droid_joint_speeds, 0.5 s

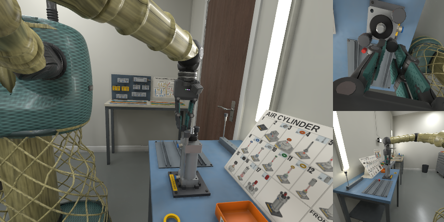R joints 122 68 57 120 99 82 144, 616 -361 220, 0 0 -100, -99 10 0, 20. Torso joints 710. Base. Camera 471 -862 376, 16 96 -22, 99 -15 6

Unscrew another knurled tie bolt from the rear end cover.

[-0.03, 0.07, 0.06, 0.06, -0.04, 0.05, -1.92, 0.89, 0.003, 0.000, 0.000, 0.000]
